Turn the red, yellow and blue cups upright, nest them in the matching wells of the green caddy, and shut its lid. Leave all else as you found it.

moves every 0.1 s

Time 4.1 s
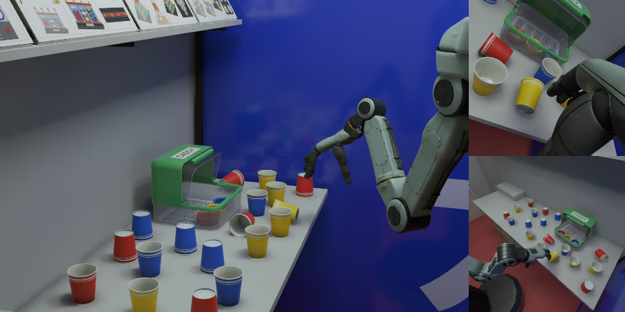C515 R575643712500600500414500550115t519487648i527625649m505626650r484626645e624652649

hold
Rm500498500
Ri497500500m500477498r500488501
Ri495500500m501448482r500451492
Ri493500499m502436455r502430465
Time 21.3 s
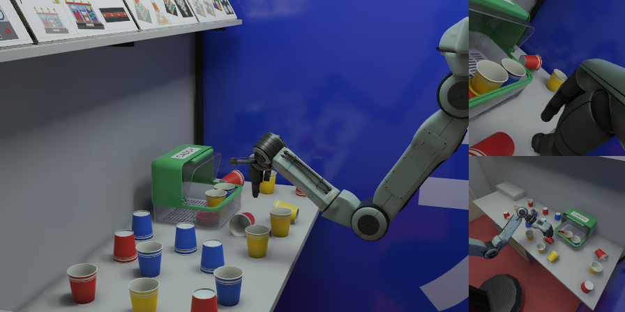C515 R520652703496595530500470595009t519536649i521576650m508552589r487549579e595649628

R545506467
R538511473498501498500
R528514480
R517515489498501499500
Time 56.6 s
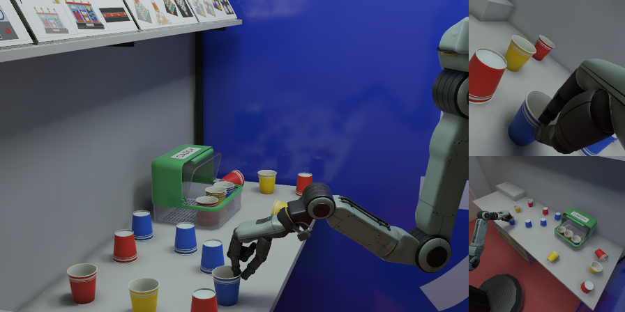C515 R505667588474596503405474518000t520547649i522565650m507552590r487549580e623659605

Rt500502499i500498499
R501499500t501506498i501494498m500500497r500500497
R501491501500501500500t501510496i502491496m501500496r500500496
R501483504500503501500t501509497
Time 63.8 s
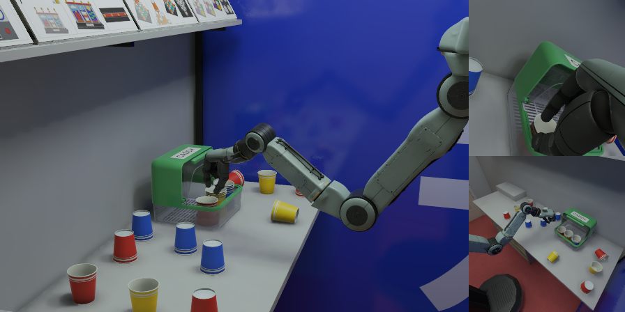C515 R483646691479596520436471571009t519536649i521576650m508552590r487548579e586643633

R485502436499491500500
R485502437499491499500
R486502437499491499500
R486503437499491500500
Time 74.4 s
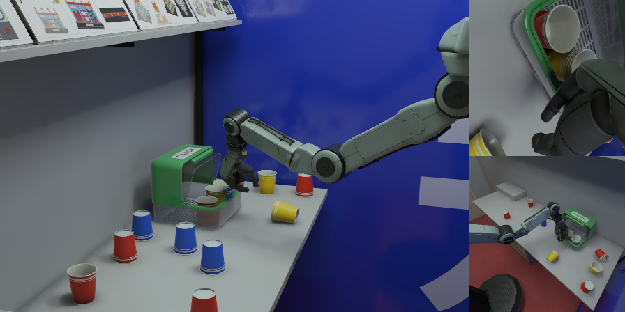C515 R514658729564569534423558527009t519536648i521576650m508552590r487548579e570617657

R519520496495480476500
R519521497496481477500
R518519497497484480500
R516516497497487484500
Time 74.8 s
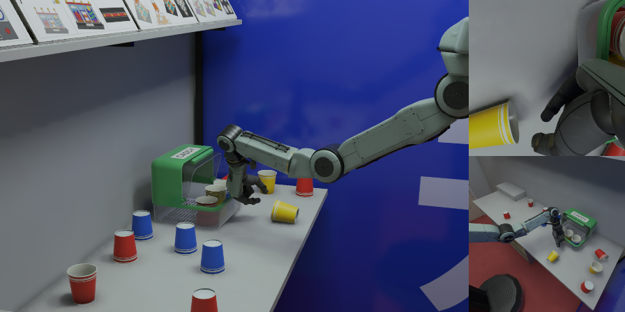C515 R522665728572551548440580506009t519536648i521576650m508552590r487548579e568617656

R513511498497491488500
R510506499498494492500
R505502500
hold
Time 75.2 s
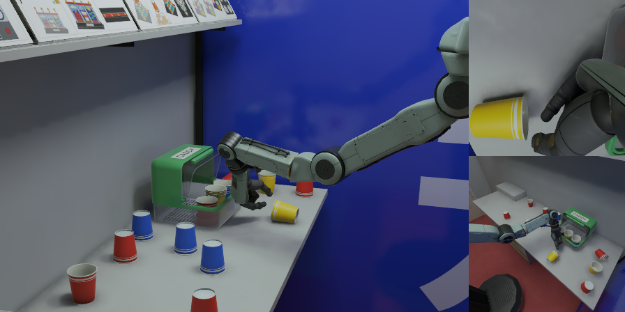C515 R526668728573543554451587498009t519536648i521576650m508552590r487548579e569618655

R500500500500500500500
hold
R502500500t500501500
R511502500t500504500i500497500
R520504501
R522505501t500504500
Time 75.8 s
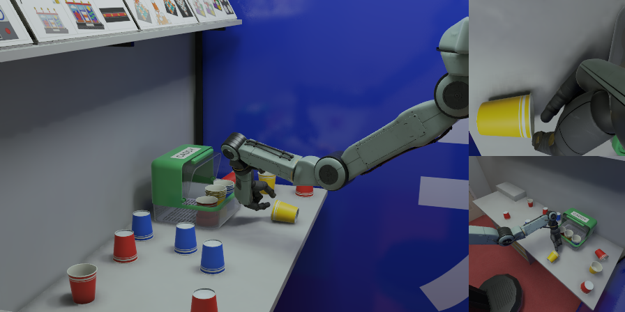C515 R529669728573543554450587498006t519538648i521575650m508552590r487548579e572623654

R518503501t500504500i500497500
R511502501i500497500
R505501500t500504500i500497500
R502501500t500504500i501497500
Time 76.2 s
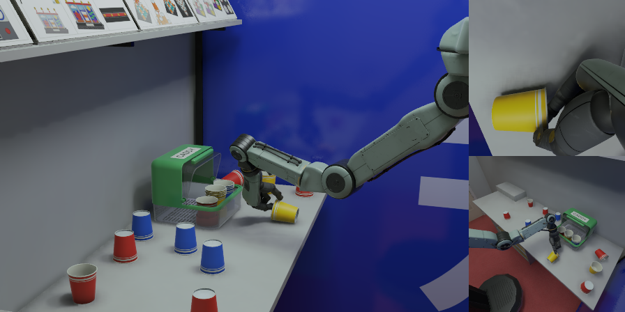C515 R536670728572543554450587498000t520543648i521571650m508552590r487548579e577627653

Ri501497500
Rt500499500i500497500
Ri500497500
Ri500497500
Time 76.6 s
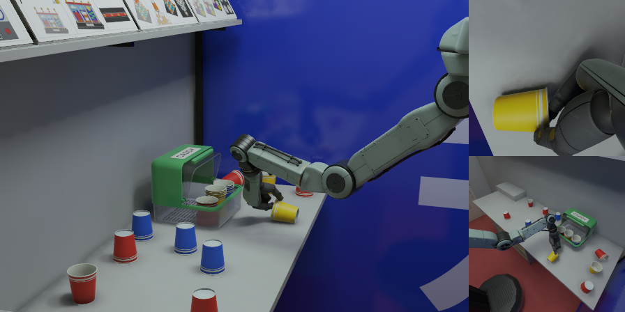C515 R536670729573543554451587498000t519544649i522567650m508552590r487548579e577627653

R499498500i500496500
R500492500501501501500i500496500
R500484500503501502500t500502500i500499500
R497478500509504506500t501507498i501496498m500500498r500500499
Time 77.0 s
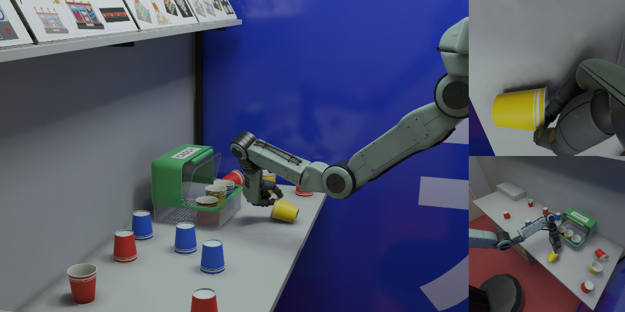C515 R536667729572543554449586500000t520543649i522564650m508552590r487548579e577628653

R494474500515507512500t501511497i502492497m500500496r500500496
R490472500519509517500i502491497
R486470500522509520500i501492497m500500496r500500496
R483471500522509522500m500500496r500500497
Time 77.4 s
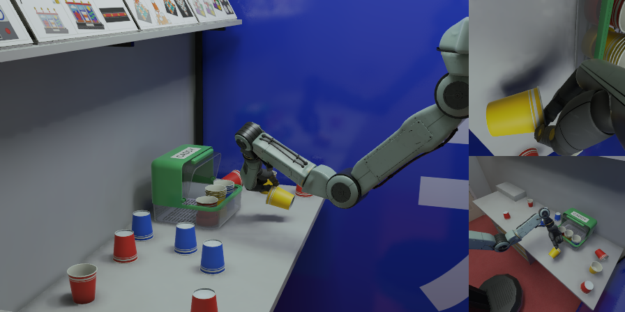C515 R533656729570545556435572524000t520547648i523562650m508552586r487548576e580633647

R482473500522507524500m500500496r500500497
R480476499521505526500m500500496r500501497
R479479498519503527500
R478482498518501528500m500500496r500501497
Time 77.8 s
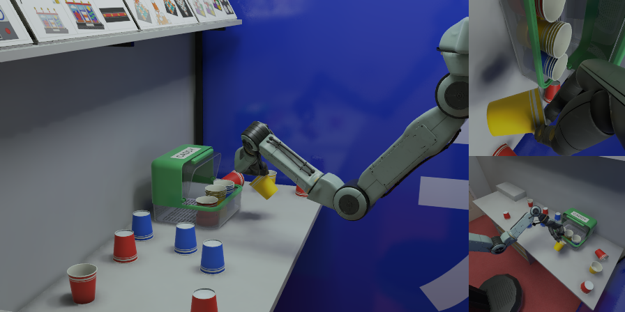C515 R522644729555551566417526550000t520547648i523562649m508552580r487549571e584639640

R477485498517500529500
R476489498516497529500m500501497r500501497
R475494499514494530500
R475500500512492529500
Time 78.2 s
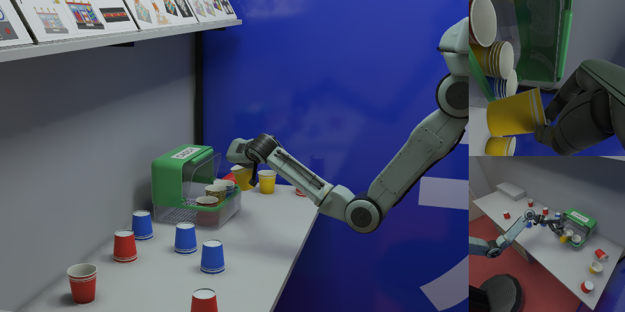C515 R511639729530553579415476548000t520547648i523562649m508553577r487550568e591646634

R476503501511490528500m500501499r500501499
R478507502508489524500
R480509503505490519500
R484508504504492513500
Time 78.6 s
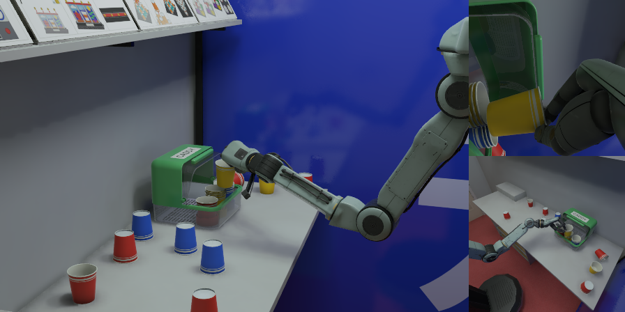C515 R500640730500549587425443532000t520547648i523562649m508554576r487551567e598650632

R489507503502494508500
R494504502501497504500t501506498i501494498
Rt500503499i500498499
Rt500502500m500499502r500500502
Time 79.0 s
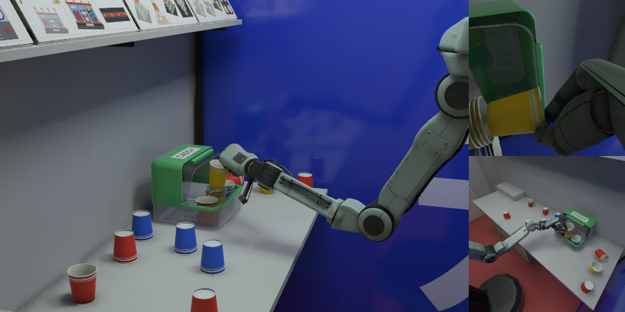C515 R496642731492546588428437527000t520547648i522562649m508554576r487551567e599650632

Rm500499503r500499503
R501500500500499501500m500499503r500499503
R503499500500498506500m500500502r500499502
R505500501501497510500
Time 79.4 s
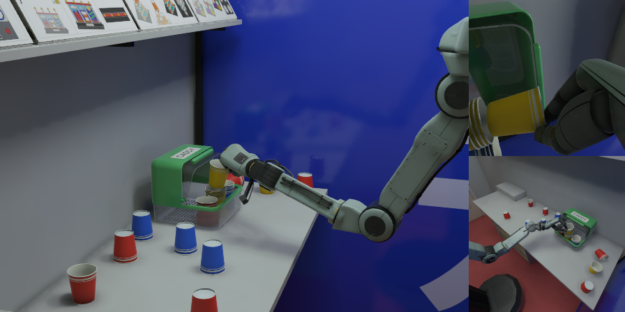C515 R497642731489546588430434526000t519547648i522563649m508553579r487550571e600651632

R505505502501497510500
R503511502500498507500t501503499m500500501r500500501
R499515501499499500500
R496517501498500494500
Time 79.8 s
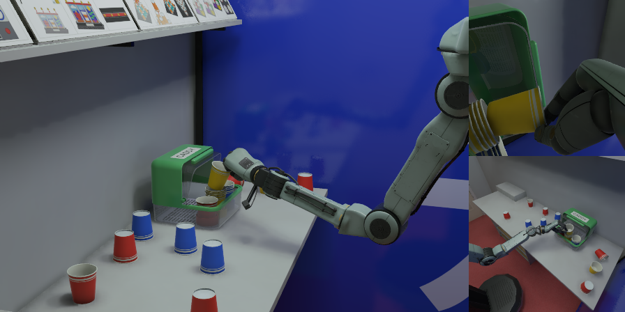C515 R498646732483545588435428524000t520547648i522563649m508553580r487550572e603652631

R493513503496500489500t501502499
R491508504495500485500
R489509503494500484500t501503499
R489514503494500484500t501505499i501496499m500500499r500500499
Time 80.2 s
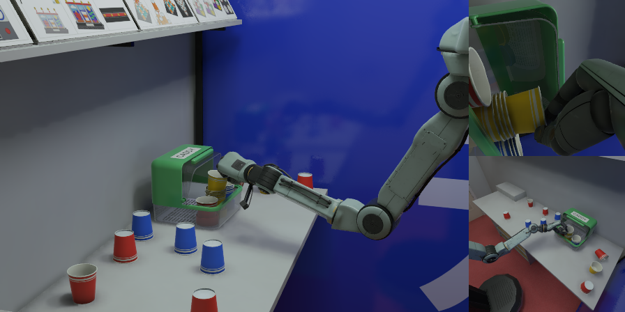C515 R494652733493553584422444529000t520547648i522563649m508553580r487550572e597649634

R493515502496500489500i501495499m500500498r500501498
R497514500t501506498i501493498m500500497r500501497
R500510500t501504499i501495499
R501504500499499500500t500502499i500498499
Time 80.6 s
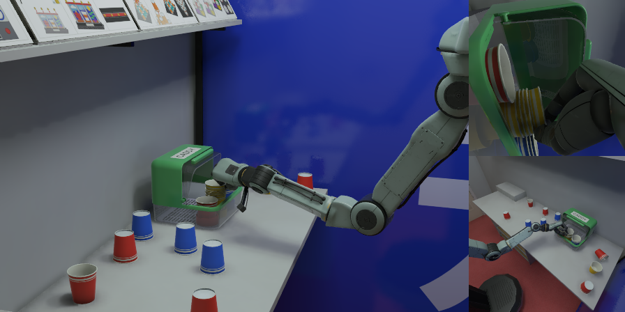C515 R493657734498557582417453531000t520547648i523562650m508553578r487551569e595647636

R500500500m500500502r500499501
Rt501503499r500499502
hold
R500500500t500501500i500499500m500500499r500501500
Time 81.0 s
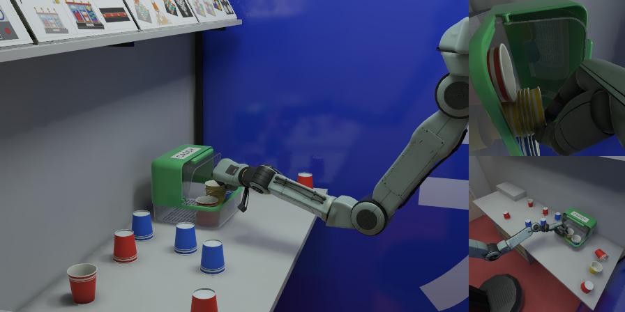C515 R493658734498557582417453530000t520547648i522563650m508553579r487550570e595647636

Rt500499500i500499500r500501498
Ri500501500
Rt500499500m500500499r500500499
Rt500499500i500502500
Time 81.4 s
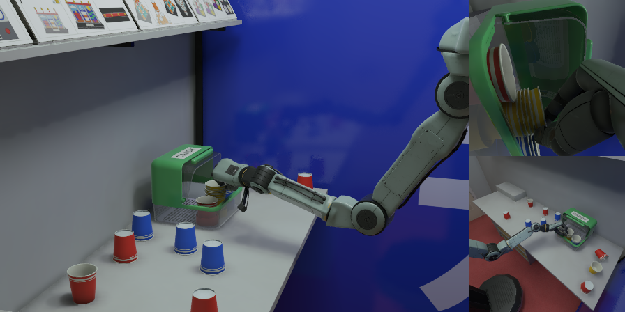C515 R493658734498557582417453530000t519545648i522564650m508553578r487551569e595647636

R499499500t501498500i500502500
R499498500t500494500i499507500m500500502r500499502
R499497501t500491500i498511500m500499506r500498506
R499491498t500488500i498514500m500500505r500499506
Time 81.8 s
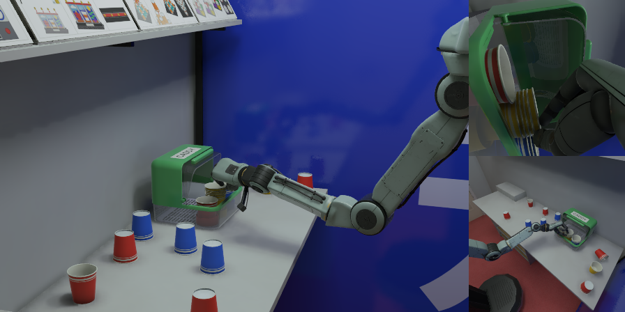C515 R492658734498557582417453530000t520541648i522568650m508553579r487550570e594647636

R500482494t500488500i498513500m500501505r500499507
R501481491497500502500t500488500i499512500m500501504r500499505
R503487490492501505500t500488500i499512500m500500503r500499504
R504493484486500509500t500488500i499512500m500500502
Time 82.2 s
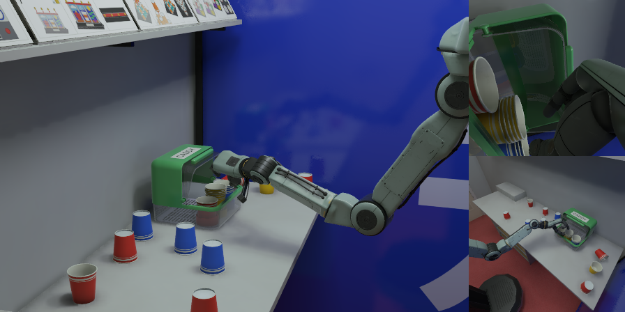C515 R493651731496560580418452532023t519527648i520584650m508554586r487548578e594647635

R504497477481500511500t500488500i499511500m500500502
R504500469477500513500t500488500i500511500
R501502461473499514500t500489500i500511500m500499503
R497502456471499514500m500499502
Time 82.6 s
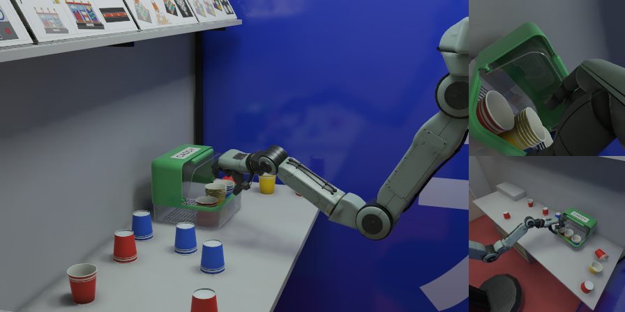C515 R493651716481582554428450549048t519510648i519601650m508553588r487548579e598650633

R492502454470499514500
R488504454470499513500
R484504455470499512500
R481505457469499511500
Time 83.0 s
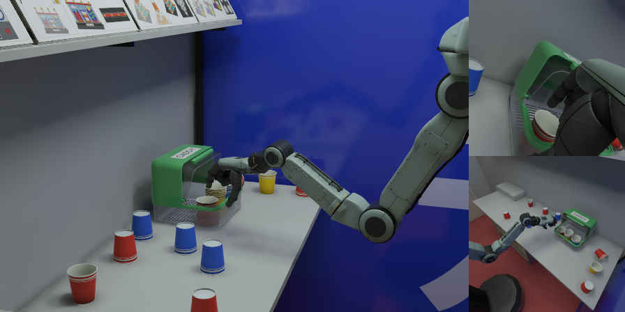C515 R487653694462591515437462568053t519507648i519605650m508553590r487548579e599650631

R478508459469498510500
R477511465471497509500
R478513472473497508500
R480514479477498507500
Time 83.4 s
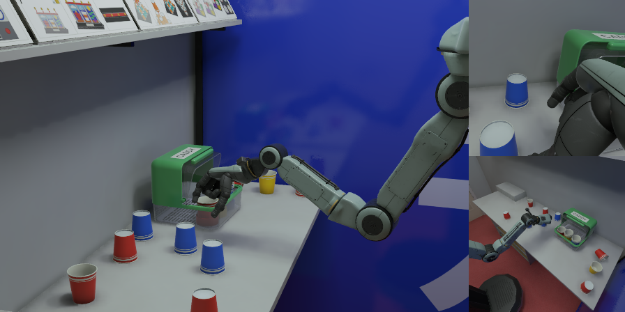C515 R478656678451585480438482576053t519507648i519605650m508553590r487548579e597649632

R483514485481498505500
R488512491486498504500
R492510495490499503500
R496507498494499502500
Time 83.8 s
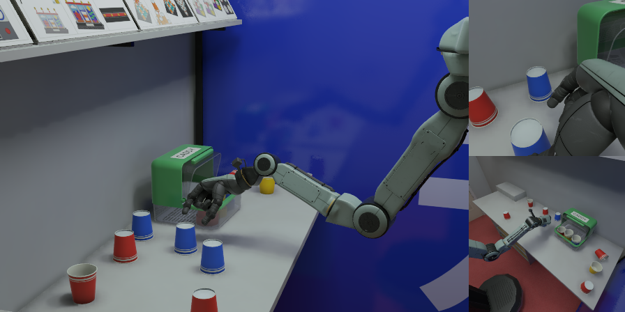C515 R471662671446572457436498577053t519507648i519605650m508553590r487548579e596648634

R498502500497500501500
hold
hold
R495507496t500503500i500498500
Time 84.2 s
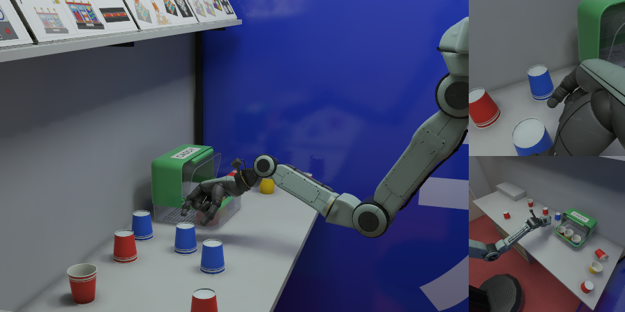C515 R471662671445570455436500577053t519507648i519605650m508553590r487548579e595648634

R490513492t500507500i500495500
R489515492t500510500i500491500
R491513493t500511500i500490500
R493509494t500505500i500494500
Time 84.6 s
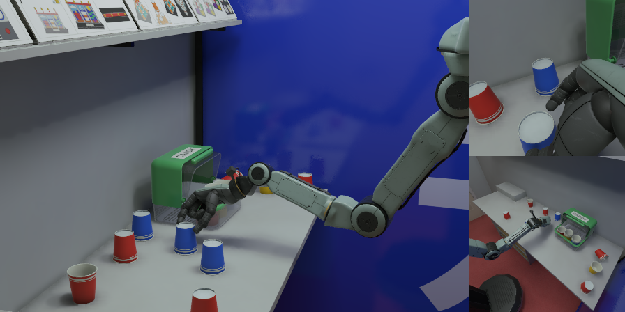C515 R466668668446571455436500577039t519516648i519596650m508553590r487548579e594648633

R495506495t500503500i500495500
Rt500503500
Rt500502500i500496500m500500499
Rt501506500i501493500m500500496r500501497
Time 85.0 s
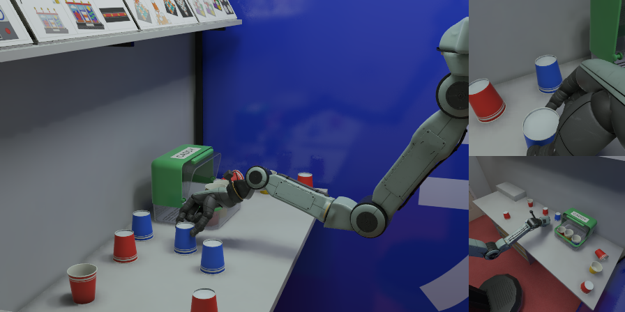C515 R465669666445570455436500577034t519519648i519592650m508553590r487548579e593647632

Rt501509499i502490499r500500496
Rm500500496
R500499500t500511499i501490499m500500496r500500497
R500493500501499499500t500510499i500491499m500500496r500500497
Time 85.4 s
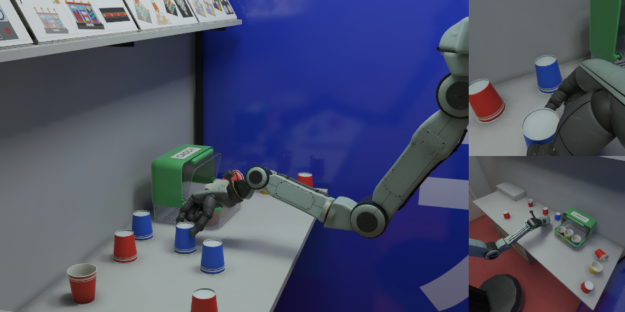C515 R465669666445570455436500577032t520521648i520590650m508553584r487549575e593647632

R501485501503499497500t500508499i500493499m500500496r500500497
R505482503508499492500t500505499i500495499m500500496r500501497
R512484506513499487500t501503500i501496500r500501497
R522486512518498482500t500502500i500498500m500500499r500502498
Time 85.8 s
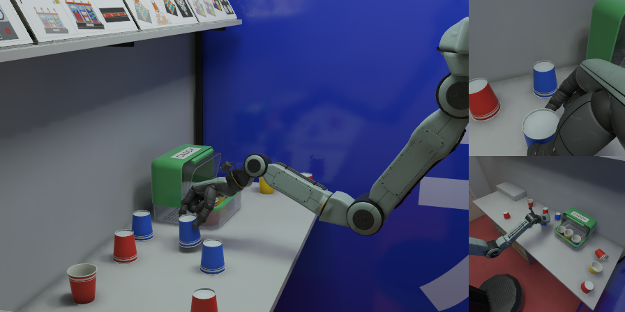C515 R467664668452578461435499576031t519522648i519589650m508553580r487549572e590646633

R531489517521498479500t500501500i500499500m500500502r500500501
R537493521523497477500m500500503r500500503
R542496523523497476500t500501500m500500504r500499504
R544498524524497475500i500499500m500500504r500499503
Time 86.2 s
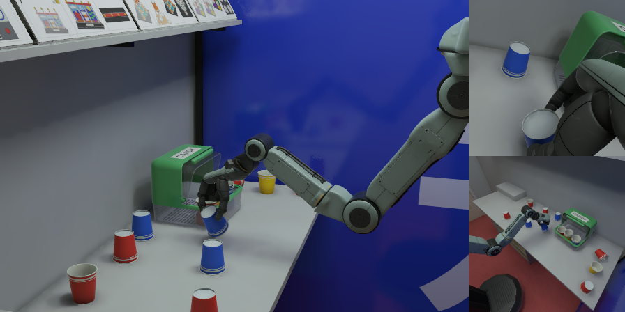C515 R485660678485598492431495573031t519521649i519590650m508553582r487550573e588644632

R546502524524497475500m500500504r500499503
R546505524524498475500t500501500i501500500
R544507524524498475500m500500502r500500502
R541510523524497475500
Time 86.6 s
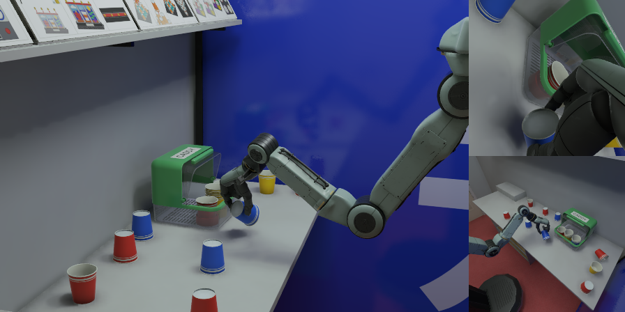C515 R506662690520594527427496569032t519521649i520590650m508553586r487549576e591647628

R539515521523497476500i499499500m500500501r500500501
R532520517522498478500m500500501r500500501
R524525514520498481500
R514528509515498485500t501500500i500499500
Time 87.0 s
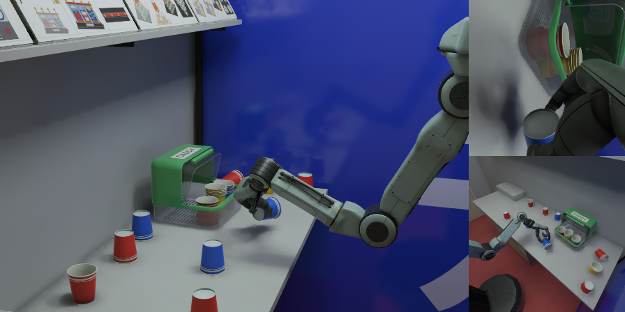C515 R520667698543574552425498566032t519521649i519590650m508552587r487549577e598651623

R506529504511498489500t501500500
R502523501506499494500t499500500
R501517500t499500500m500500501
R501509500t499501500r500500501
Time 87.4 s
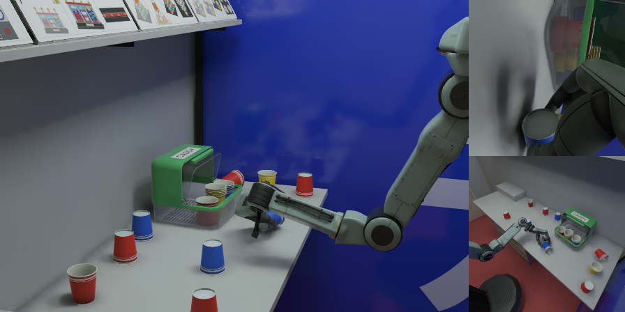C515 R523678700552560561424500564032t519520649i519590650m508552587r487549578e600652622

hold
hold
Rt500501500
R500501500
Rt500499500i500501500
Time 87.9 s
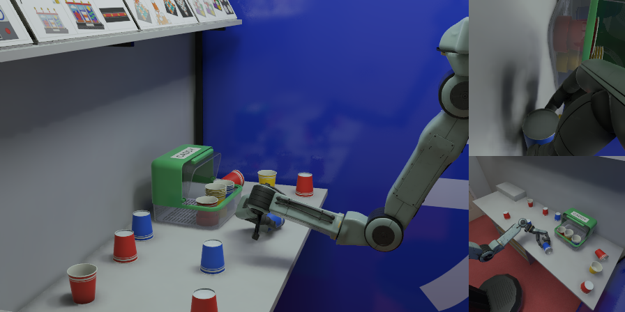C515 R523679700551560561423500564032t519520649i519591650m508552588r487549578e600652622

hold
R500499500t500498500i500502500
R499498499t500498500
R494492493t500496500i500503500
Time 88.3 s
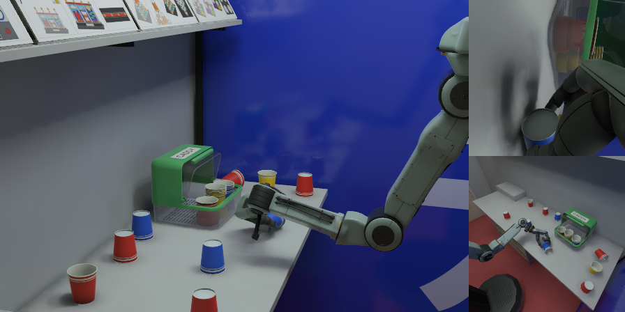C515 R523679700551560561423500564035t519518649i519592650m508552588r487549578e600652622

R490487487t500494500i500507500
R488485485t500491500i500510500m500500501r500500501
R489487487i500508500
R493492492m500500501
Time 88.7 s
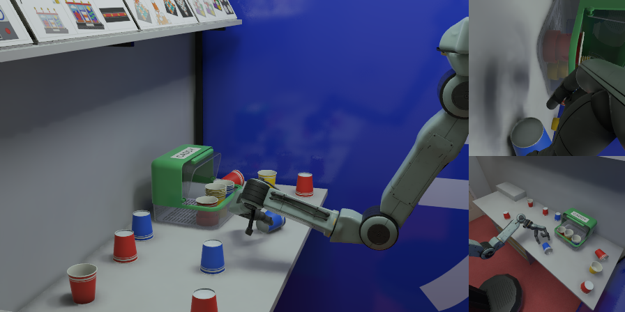C515 R518673694551560561423500564049t519510649i519602650m508552589r487549579e596651620

hold
hold
hold
R503492501497501504500t500503500i500499500
